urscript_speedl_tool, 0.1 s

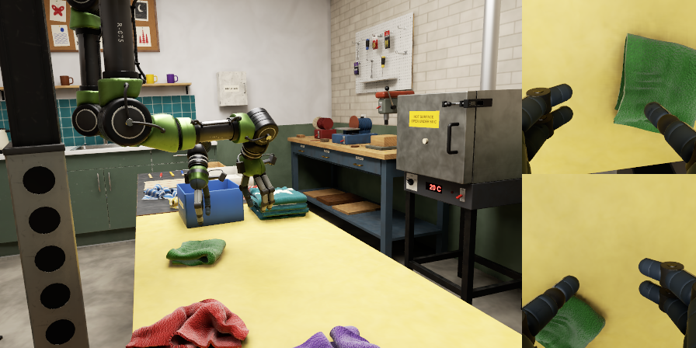R -21 276 1092, 11 99 3, 62 -5 -78, 56, tips 0 -37 145, 12 36 147, -12 36 146. L -194 321 1161, 2 100 1, 1 1 -100, 67, tips 0 42 146, 12 -42 147, -12 -42 147. Base. Camera 1227, -1 17 99, 100 4 0

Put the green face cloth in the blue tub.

speedl(in_tool([0.080, -0.002, 0.009, 0.04, -0.07, 0.43]), a=5) # right
rq_move(142) # right
set_thumb([0.000, 0.000, 0.000]) # right
set_index([0.000, 0.000, 0.000]) # right
set_middle([0.000, 0.000, 0.000]) # right
speedl(in_tool([0.009, 0.038, 0.023, -0.02, -0.06, -0.03]), a=5) # left
rq_move(118) # left
set_thumb([0.000, 0.000, 0.000]) # left
set_index([0.000, 0.000, 0.000]) # left
set_middle([0.000, 0.000, 0.000]) # left
set_base([0.000, 0.000, 0.00])
